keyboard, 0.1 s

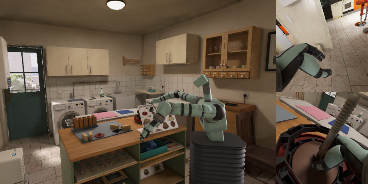R 72 526 1996, -31 91 -26, -67 -1 75, 38, tips 12 13 105, 18 65 106, 3 63 105. L 29 361 865, -34 92 21, 53 1 85, 36, tips 13 -15 104, 18 -63 106, 4 -64 105. Base. Camera 1474, 0 12 99, 100 1 0

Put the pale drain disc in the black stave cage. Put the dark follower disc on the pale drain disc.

R> z7 L> x1
